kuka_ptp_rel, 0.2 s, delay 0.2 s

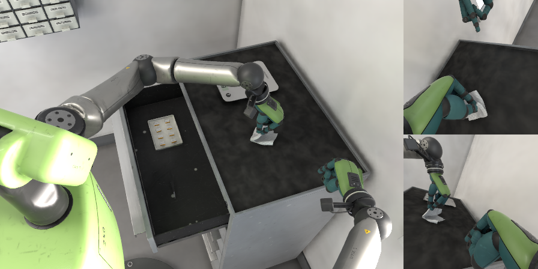R joints 90 20 -106 54 -10 41 115, 690 29 259, -6 56 -83, 46 75 47, 0, tips 21 44 80, 18 48 125, 6 43 74, -10 40 66, -22 38 60. L joints 70 46 -60 92 71 -79 11, 600 230 228, -17 9 -98, -86 47 19, 0, tips 15 -40 126, 16 -52 126, 7 -43 70, -10 -40 61, -21 -40 56. Camera 230 -289 1049, 18 56 -81, 95 -30 0

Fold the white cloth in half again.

L: PTP_REL {A1 -6.13, A2 7.77, A3 2.62, A4 7.63, A5 -0.90, A6 9.69, A7 1.42}
L: SET_middle({middle_x 0.0, middle_y 0.0, middle_z -1.9})
L: SET_ring({ring_x 0.1, ring_y -0.4, ring_z -1.5})
L: SET_little({little_x -0.3, little_y -1.1, little_z -1.3})
